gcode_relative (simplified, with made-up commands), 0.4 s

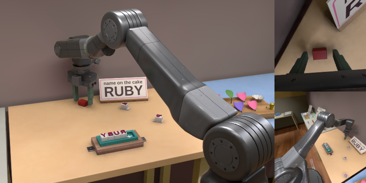R 759 234 24, 0 0 -100, -73 -69 0, 60. Base. Camera -435 397 587, 87 -28 -40, -30 -95 3

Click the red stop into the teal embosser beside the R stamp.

G91 G1 X0.4 Y-0.4 Z-0.1 A0.0 B-0.1 C0.0 S21.1
